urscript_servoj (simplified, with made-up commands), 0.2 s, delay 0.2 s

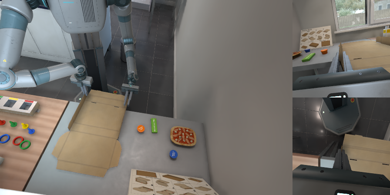R joints 59 26 -112 127 -135 83 -42, 317 -83 837, 1 -1 -100, 46 89 -1, 2. L joints -22 13 -8 94 -35 26 42, 479 175 837, 89 -45 -1, -45 -89 0, 14. Torso joints 867. Base. Camera 1060 -5 1757, -52 29 -80, 34 93 12
right: servoj([1.0264, 0.4479, -1.9503, 2.2183, -2.3482, 1.4492, -0.7363])
right: rq_move(251)
left: servoj([-0.3807, 0.2342, -0.1357, 1.6403, -0.6082, 0.4539, 0.7249])
left: rq_move(226)
set_torso([0.867])
set_base([0.000, 0.000, 0.0000])

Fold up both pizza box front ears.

right: servoj([1.0246, 0.4544, -1.9491, 2.2068, -2.3426, 1.4269, -0.7529])
right: rq_move(255)
left: servoj([-0.3143, 0.6071, -0.5045, 1.9373, -0.5139, -0.1983, 0.8985])
set_torso([0.866])
set_base([0.000, 0.000, -0.0001])
